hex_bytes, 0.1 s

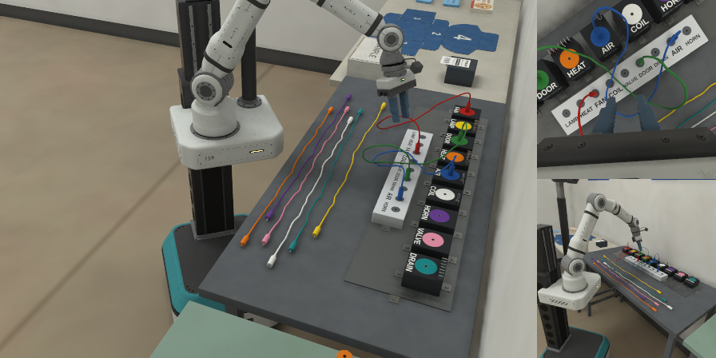R 380 797 1400, 21 94 -27, -79 0 -61, 29. Base. Camera 994, 0 59 81, 100 0 0

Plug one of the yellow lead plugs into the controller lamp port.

7E58E77EB83D7136C1BB5800800800
